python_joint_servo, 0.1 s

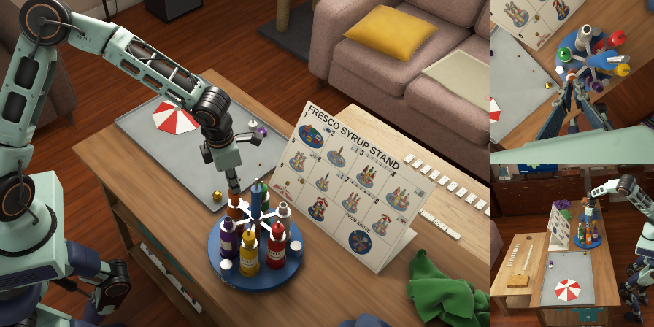R joints -48 41 -63 107 48 52 -37, 534 16 228, 15 0 -99, 3 -100 0, 7. Torso joints 364. Base. Camera 376 -715 1184, 16 63 -76, 97 -26 -1
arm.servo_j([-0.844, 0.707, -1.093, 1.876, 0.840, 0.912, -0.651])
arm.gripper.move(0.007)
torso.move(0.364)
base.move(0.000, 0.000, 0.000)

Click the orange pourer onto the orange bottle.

arm.servo_j([-0.833, 0.716, -1.075, 1.882, 0.853, 0.895, -0.661])
arm.gripper.move(0.000)
